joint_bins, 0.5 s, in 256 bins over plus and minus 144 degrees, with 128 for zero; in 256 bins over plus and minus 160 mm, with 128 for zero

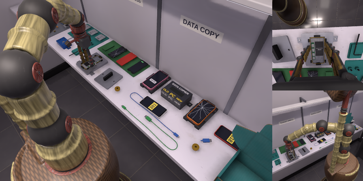R joints -48 1 73 51 0 55 50, 429 440 936, -1 0 -100, 4 100 0, 57. Torso joints 247. Camera 9 -447 1723, 43 49 -75, 71 -70 -5

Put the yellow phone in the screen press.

128 128 128 128 128 128 128 139 128
